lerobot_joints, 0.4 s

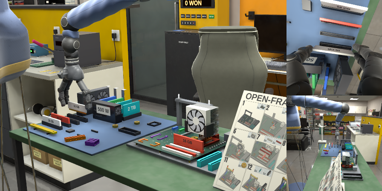R joints 82 18 -107 92 -71 -9 93, 735 8 88, 1 0 -100, 34 94 0, 125, tips 0 -77 176, 15 66 178, -15 74 177. Torso joints 920. Base. Camera -961 -949 577, 91 34 -24, 34 -94 -4
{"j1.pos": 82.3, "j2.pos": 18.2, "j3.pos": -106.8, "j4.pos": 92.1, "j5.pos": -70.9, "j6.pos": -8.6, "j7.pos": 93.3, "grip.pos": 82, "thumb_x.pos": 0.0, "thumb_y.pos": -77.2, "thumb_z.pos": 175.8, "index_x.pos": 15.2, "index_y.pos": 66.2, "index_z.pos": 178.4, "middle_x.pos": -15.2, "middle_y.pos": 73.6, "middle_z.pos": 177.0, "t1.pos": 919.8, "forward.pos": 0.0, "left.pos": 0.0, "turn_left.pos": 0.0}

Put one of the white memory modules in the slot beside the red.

{"j1.pos": 83.0, "j2.pos": 26.6, "j3.pos": -108.0, "j4.pos": 103.9, "j5.pos": -70.8, "j6.pos": -11.7, "j7.pos": 96.0, "grip.pos": 72, "thumb_x.pos": 0.0, "thumb_y.pos": -72.5, "thumb_z.pos": 176.8, "index_x.pos": 15.2, "index_y.pos": 67.4, "index_z.pos": 177.6, "middle_x.pos": -15.2, "middle_y.pos": 66.7, "middle_z.pos": 178.0, "t1.pos": 919.6, "forward.pos": 0.0, "left.pos": 0.0, "turn_left.pos": 0.0}
